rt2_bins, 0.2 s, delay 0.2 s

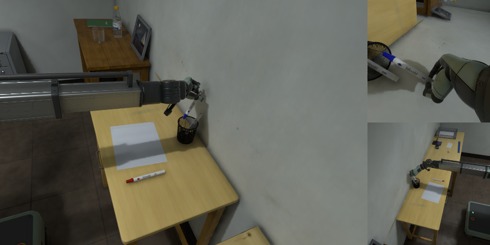R 1025 61 224, 90 -11 -43, 12 99 0, 3, tips 18 33 106, 18 57 108, 6 45 63, -10 43 56. Camera 564 -604 731, 40 66 -64, 90 -41 13

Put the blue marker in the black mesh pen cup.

0 124 128 102 127 123 128 255 128 128 128 128 128 128 128 128 128 128 128 128
